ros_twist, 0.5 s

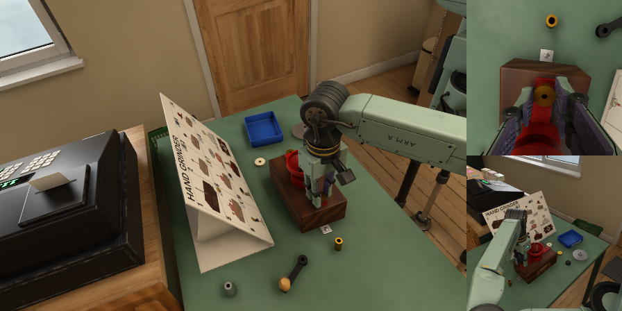R 624 -53 108, 0 0 -100, 100 -7 0, 25. Base. Camera 915 273 672, -23 -69 -69, -87 46 -17

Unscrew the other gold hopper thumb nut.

twist: {linear: {x: 0.000, y: -0.001, z: 0.000}, angular: {x: 0.00, y: 0.00, z: 0.01}}
gripper: {position: 0.040}
cmd_vel: {linear: {x: 0.000, y: 0.000}, angular: {z: 0.000}}
